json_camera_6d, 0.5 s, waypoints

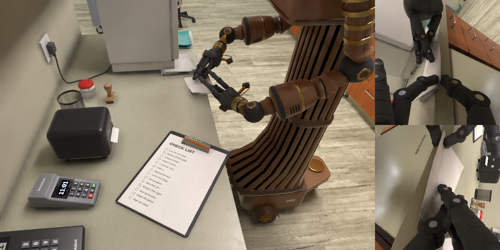R 60 -209 1172, -52 85 -12, -37 -35 -86, 0, tips 0 25 140, 23 9 156, 0 39 158, -23 9 155. L 108 -141 1100, -53 -41 74, 42 63 65, 0, tips 0 12 144, 23 -89 140, 0 -5 144, -23 -88 141. Camera 1551, 0 -73 -69
{"right": {"position": [0.060, -0.209, 1.172], "rotation": [0.771, 0.407, -0.491, -0.368, -0.345, -0.863], "gripper": 0.000, "thumb": [0.000, 0.025, 0.140], "index": [0.023, 0.009, 0.156], "middle": [0.000, 0.039, 0.158], "ring": [-0.023, 0.009, 0.155]}, "left": {"position": [0.108, -0.141, 1.100], "rotation": [0.732, -0.661, 0.163, 0.424, 0.630, 0.651], "gripper": 0.000, "thumb": [0.000, 0.012, 0.144], "index": [0.023, -0.089, 0.140], "middle": [0.000, -0.005, 0.144], "ring": [-0.023, -0.088, 0.141]}}

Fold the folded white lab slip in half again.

{"right": {"position": [0.060, -0.208, 1.173], "rotation": [0.771, 0.403, -0.493, -0.373, -0.342, -0.863], "gripper": 0.000, "thumb": [0.000, 0.035, 0.134], "index": [0.023, 0.009, 0.155], "middle": [0.000, 0.020, 0.158], "ring": [-0.023, 0.000, 0.153]}, "left": {"position": [0.102, -0.142, 1.098], "rotation": [0.727, -0.669, 0.156, 0.437, 0.625, 0.647], "gripper": 0.029, "thumb": [0.000, 0.024, 0.145], "index": [0.023, -0.101, 0.132], "middle": [0.000, -0.023, 0.146], "ring": [-0.023, -0.102, 0.130]}}
